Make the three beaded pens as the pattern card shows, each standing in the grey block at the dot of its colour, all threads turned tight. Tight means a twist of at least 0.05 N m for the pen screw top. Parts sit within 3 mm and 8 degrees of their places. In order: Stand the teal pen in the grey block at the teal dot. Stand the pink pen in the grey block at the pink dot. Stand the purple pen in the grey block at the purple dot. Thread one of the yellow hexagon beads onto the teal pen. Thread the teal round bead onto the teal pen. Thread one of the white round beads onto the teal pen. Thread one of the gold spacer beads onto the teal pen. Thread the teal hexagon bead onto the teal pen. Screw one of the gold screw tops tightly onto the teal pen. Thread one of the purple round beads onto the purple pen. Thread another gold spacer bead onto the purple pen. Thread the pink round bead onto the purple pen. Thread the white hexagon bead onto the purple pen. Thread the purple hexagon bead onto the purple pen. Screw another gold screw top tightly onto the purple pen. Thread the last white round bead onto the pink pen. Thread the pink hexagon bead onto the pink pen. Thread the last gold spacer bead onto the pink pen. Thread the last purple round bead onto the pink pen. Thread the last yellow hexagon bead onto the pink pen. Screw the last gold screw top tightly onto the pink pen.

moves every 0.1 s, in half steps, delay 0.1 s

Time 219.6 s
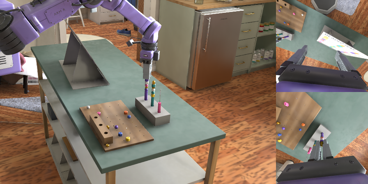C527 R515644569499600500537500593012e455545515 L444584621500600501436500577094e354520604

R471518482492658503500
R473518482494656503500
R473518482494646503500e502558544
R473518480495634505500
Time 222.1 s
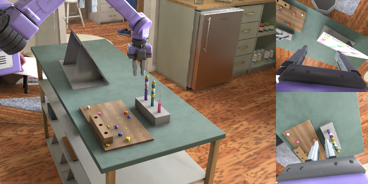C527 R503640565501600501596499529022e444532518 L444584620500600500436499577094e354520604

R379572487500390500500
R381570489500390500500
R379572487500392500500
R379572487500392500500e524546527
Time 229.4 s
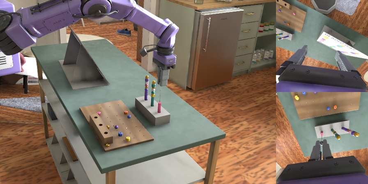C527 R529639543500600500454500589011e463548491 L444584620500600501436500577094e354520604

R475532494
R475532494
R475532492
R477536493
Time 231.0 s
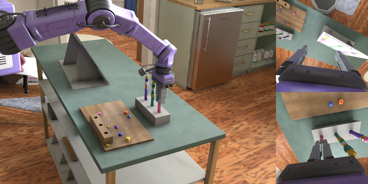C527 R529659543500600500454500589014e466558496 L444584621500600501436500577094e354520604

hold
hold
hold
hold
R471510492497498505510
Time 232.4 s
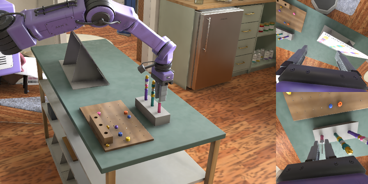C527 R528655542500600500454500589022e465555494 L444584621500600500436500577094e354520604

R382506481498490500500
R370522494498488500500
R369530505498488500500
R374532510498490500500
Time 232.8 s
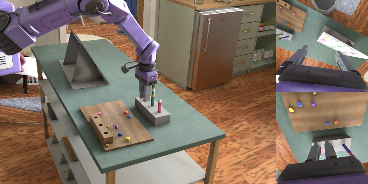C527 R510655540500600501450500586022e462545487 L444584620500600501436499577094e354520604

R374536512498490500500
R374536512500488500500e496504559
R373536514500488500500e495508563
R373536514500488500500e494510570
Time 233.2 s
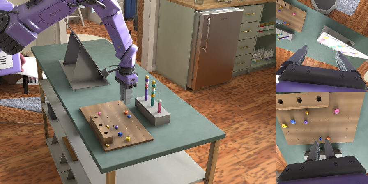C527 R488662543500600500444500583022e457538494 L444584620500600501436499577094e354520604

R377538514500490500500e493516578
R389544512500492500500
R408546509500494500500
R432540506
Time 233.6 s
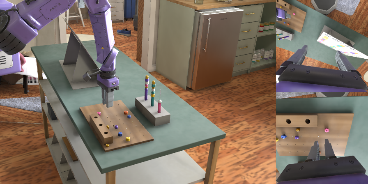C527 R472667545500600500441500581022e454536503 L444584621500600501436499577094e354520604

R456528504
R474516502
R486508500
hold
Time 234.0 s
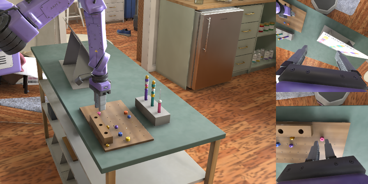C527 R466672546500600500440500580022e451537512 L444584621500600501436500577094e354520604

hold
hold
R496518499
R496534499
R494542499
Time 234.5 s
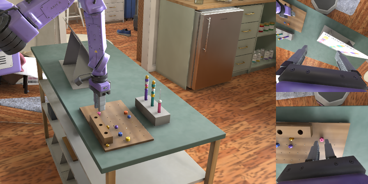C527 R465673546500600500440500580022e451537513 L444584620500600501436500577094e354520604

R494538499
R494526499
R494518501
hold
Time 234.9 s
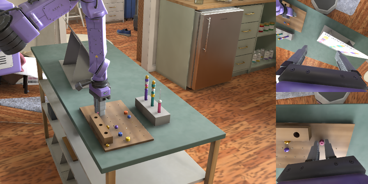C527 R465678546500600500440500580022e452541517 L444584621500600501436500577094e354520604

R494506499
hold
hold
R494502499500498500489
hold
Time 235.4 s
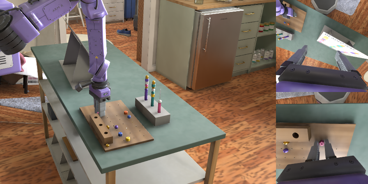C527 R465679546500600500440500580022e452542518 L444584621500600501436500577094e354520604

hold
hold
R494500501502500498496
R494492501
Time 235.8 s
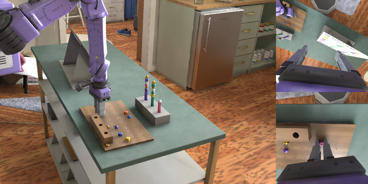C527 R465679546499600500440500580014e452542517 L444584620500600501436500577094e354520604

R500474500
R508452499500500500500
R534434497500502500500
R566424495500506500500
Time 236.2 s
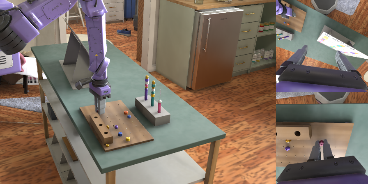C527 R466675546500600500440500580014e452540515 L444584621500600500436500577094e354520604

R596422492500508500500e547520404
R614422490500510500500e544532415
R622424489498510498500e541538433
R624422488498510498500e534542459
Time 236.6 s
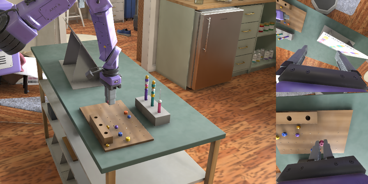C527 R479663546500600501443499582015e455536499 L444584620500600501436500577094e354520604

R624422488498510498500
R624422488500512498500
R624422488500512498500
R625426486500512498500
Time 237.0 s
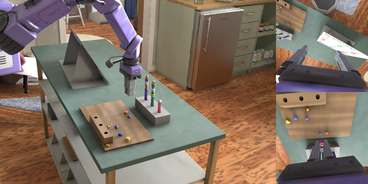C527 R499650545500600500448500585014e458538488 L444584621500600501436500577094e354520604

R619438487498510498500
R605460487498506500500
R581480488498504502500
R553496490498502502500
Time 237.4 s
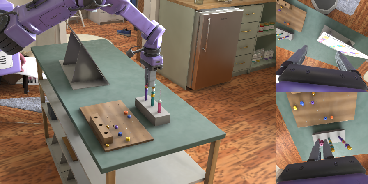C527 R519640543499600500453500588014e460542488 L444584620500600501436500577094e354520604

R529502492
hold
R491506493
hold
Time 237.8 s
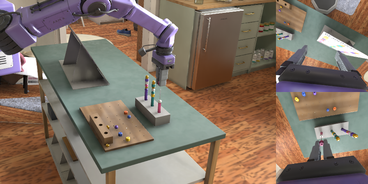C527 R529639543499600500454499589014e463547491 L444584620500600501436500577094e354520604

hold
hold
hold
hold
R477518491
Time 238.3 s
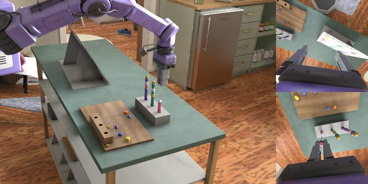C527 R529639543500600500454499589014e463547491 L444584621500600501436500577094e354520604

R477526491
R477532493
R477534493
R477532493
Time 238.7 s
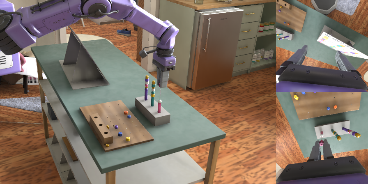C527 R529641543499600500454500589014e463548491 L444584620500600501436500577094e354520604

R477532493
R477532493
R475536494
R475544494
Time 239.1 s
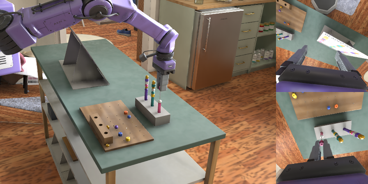C527 R529645543500600500454500589014e464550492 L444584620500600501436500577094e354520604

R475554494
R477556491
R477552493
R477544493
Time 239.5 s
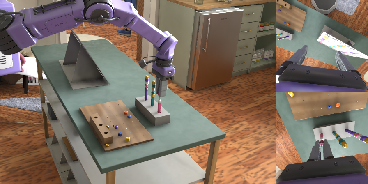C527 R529652543499600500454500589014e465553494 L444584621500600501436500577094e354520604

R475534494
hold
hold
hold
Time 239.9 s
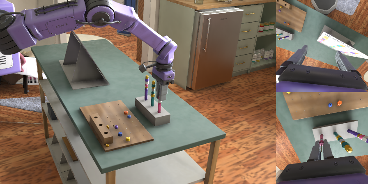C527 R530655543500600500455500589014e465556495 L444584621500600501436500577094e354520604

hold
R471512492497498505510
R471512492497498505506
hold
hold
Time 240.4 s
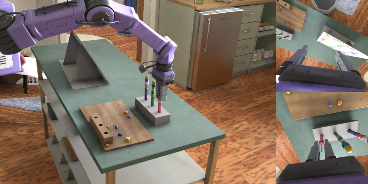C527 R529656543500600500455500589020e465556495 L444584620500600501436500577094e354520604

R473504494e509554533
R473494494e507546531
R468480486498492502500
R454468476498482502500
R437468456498466500500
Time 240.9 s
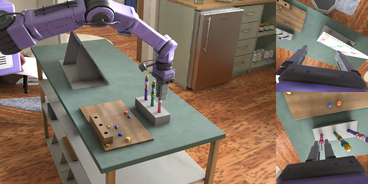C527 R529654543500600500454500589020e465555494 L444584621500600501436500577094e354520604

R418482435498444500500
R405500413498424500500
R403514399498412500500
R408518392498408500500e496512418
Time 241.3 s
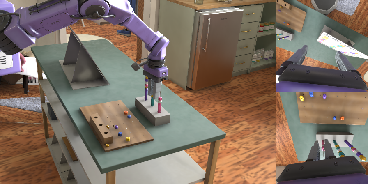C527 R519650536500600501434500575020e462547482 L444584621500600500436500577094e354520604

R415520389496406501500e494522414
R415522387496406501500
R417522385496404499500
R415520385498404498500e474526421
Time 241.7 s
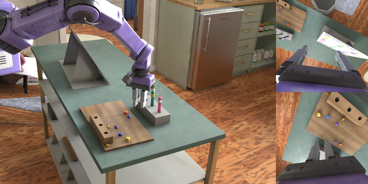C527 R504654518500600500404500526020e456548457 L444584620500600500436499577094e354520604

R411522386496404501500
R413528389498410500500e474504457
R422534394498422498500e482482488
R435544400498442498500e498476516
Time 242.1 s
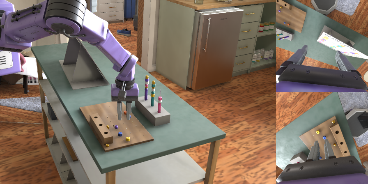C527 R491658504499600500402499481020e450549446 L444584620500600500436499577094e354520604

R439570412496466501500e526492541
R453570442e541512549
R465562465e547526546
R475542479e539530535
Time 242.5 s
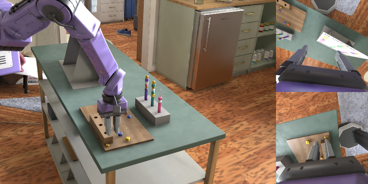C527 R482667491500600500410500457020e448542448 L444584621500600501436500577094e354520604

hold
R491508493
L487506496
hold
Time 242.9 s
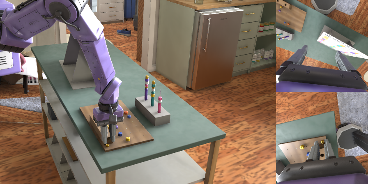C527 R480672489500600500410500457020e450542452 L444584620500600501436500577094e354520604

hold
hold
hold
hold
R497502494
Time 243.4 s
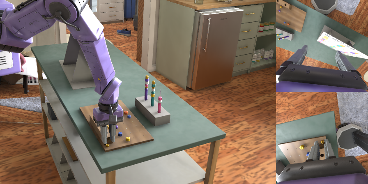C527 R480672489500600500410500457020e450543452 L444584621500600501436500577094e354520604

hold
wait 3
R495516497
R495530497
R495538497
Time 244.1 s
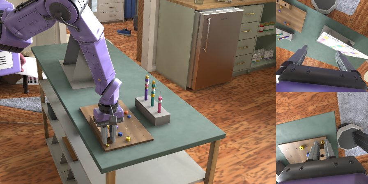C527 R480674489500600500410500457020e452544452 L444584621500600501436500577094e354520604

R497534494
R495524495
R495516495
hold
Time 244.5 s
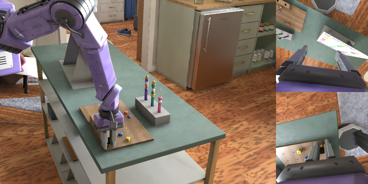C527 R480678489499600500410500457020e454547453 L444584621500600501436500577094e354520604

hold
hold
hold
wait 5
R497500496500498498488
